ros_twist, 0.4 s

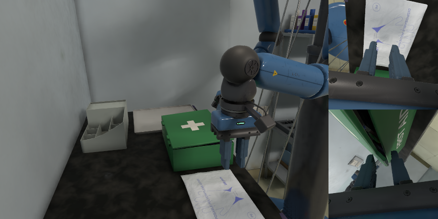R 278 0 94, 52 73 -44, -65 1 -76, 30. L 367 282 122, 0 0 -100, 100 -2 0, 26. Base. Camera 581 717 432, -13 -93 -35, -99 16 -5

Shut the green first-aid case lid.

right_twist: {linear: {x: -0.001, y: 0.000, z: -0.035}, angular: {x: -0.01, y: -0.04, z: 0.00}}
right_gripper: {position: 0.030}
left_twist: {linear: {x: 0.000, y: 0.000, z: 0.000}, angular: {x: 0.00, y: 0.00, z: 0.00}}
left_gripper: {position: 0.026}
cmd_vel: {linear: {x: 0.000, y: 0.000}, angular: {z: 0.000}}
